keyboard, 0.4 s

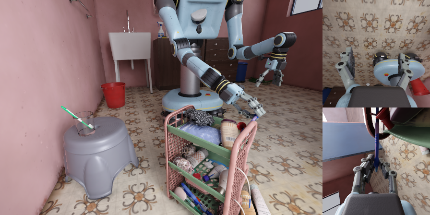R 332 216 474, 54 48 -69, -32 88 36, 11. L 573 188 804, -4 98 17, -98 0 -22, 104. Camera 599, -1 35 94, 100 3 0

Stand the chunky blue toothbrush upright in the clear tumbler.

R> a3 r36 w2 k2 q1 j2 x11 L> a1 s1
